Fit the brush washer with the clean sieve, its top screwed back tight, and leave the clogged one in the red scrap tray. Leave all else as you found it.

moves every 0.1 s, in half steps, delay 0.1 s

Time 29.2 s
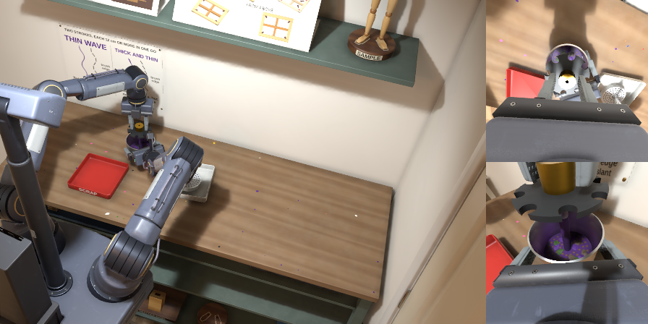C546 R430869630458541581589500546108e480785538 L431843627500600500597500478042e371771578

L499500496500600500500
L500498498502564500500
L500498498502524500500
L500498498500504500500
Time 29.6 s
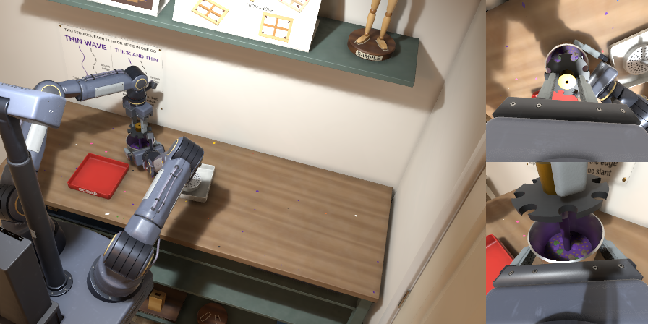C546 R430869630458541581589500546108e480785538 L431844627500600500576500435042e369773579

L499498496500500500460
L501498496500500500460
L500498498500500500460
L500498498500500500465
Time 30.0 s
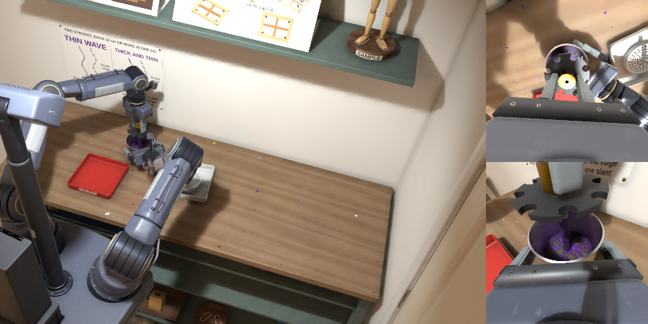C546 R430869630458541581589500546108e480785538 L431844627500600500576500435031e370773579

hold
hold
L500498498500492500500
L500498498500456500500
L502498498500416500500e508500498
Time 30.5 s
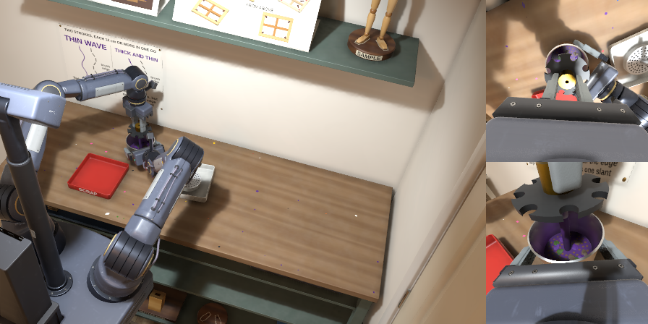C546 R430869630458541581589500546108e480785538 L431844627500600500583500445031e370772579

L500498498500394500500
L500498498500392500500
L500498498500390500500
L500498498500392500500
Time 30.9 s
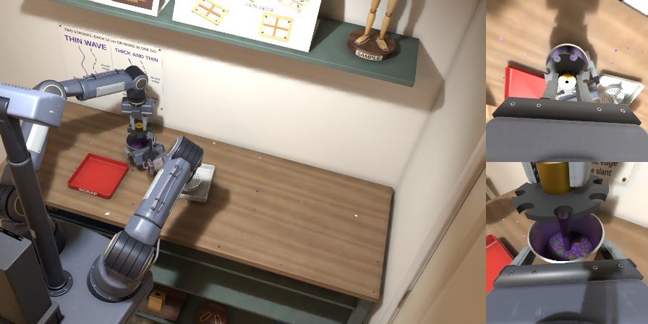C546 R430869630458541581589500546108e480785538 L431844627500600500600500510031e371771578

L499498496500392500500
L499498496500390500500
L499498496500390500500
L500498498500392500500
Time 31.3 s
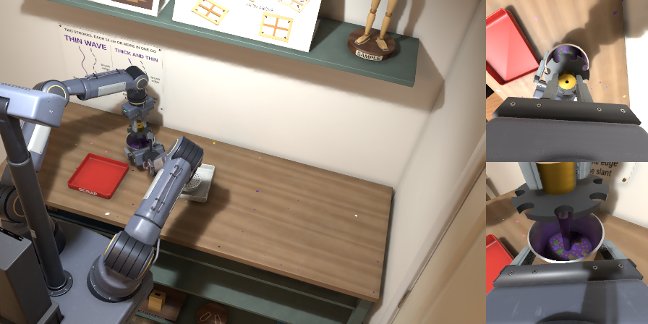C546 R430869630458541581589500546108e480785538 L431843627500600500554500584031e374768575

L499498496500392500500
L497498497500390498500
L497498497500392498500
L499498496500392500500
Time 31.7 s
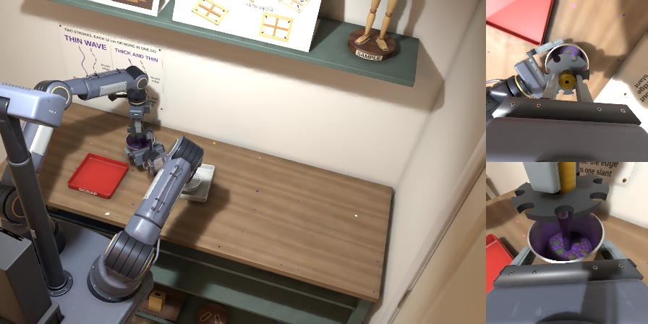C546 R430869630458541581589499546108e480785538 L431843627500600500489500599031e377766574

L499498496500390500500
L499498496500392500500
L499498496500392500500
L499498496500392500500e513502495
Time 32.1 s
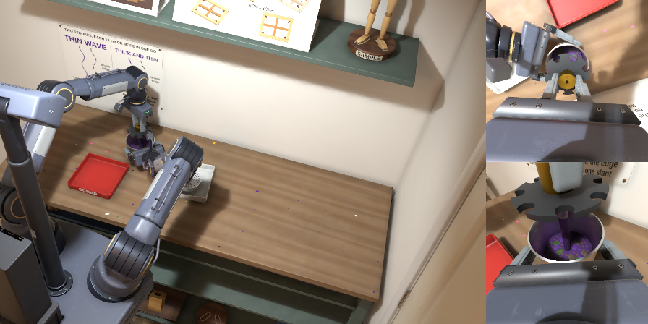C546 R430869630458540581589499546108e480785538 L431843628500600500416500554031e381764570

L499498496500392500500
L499498496500390498500
L499498496500392500500
L501498496500392500500
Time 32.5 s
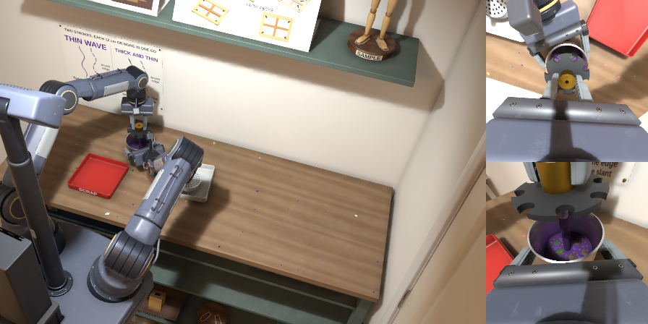C546 R430869630458540581589500546108e480785538 L431843628500600500403500478031e383763568

L501498496500390500500
L501498496500390500500
L501498496500392500500
L501498496500392500500
